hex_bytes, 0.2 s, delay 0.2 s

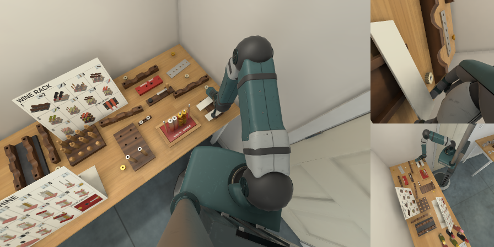R 186 883 531, 44 81 39, -66 -1 76, 25, tips 15 18 124, 15 74 125, 6 44 69. Base. Head 18 69. Camera 924, 0 93 36, 100 0 0

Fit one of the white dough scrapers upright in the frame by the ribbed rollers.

7818076768568D484FE40800800800800800800800800800800800800800800
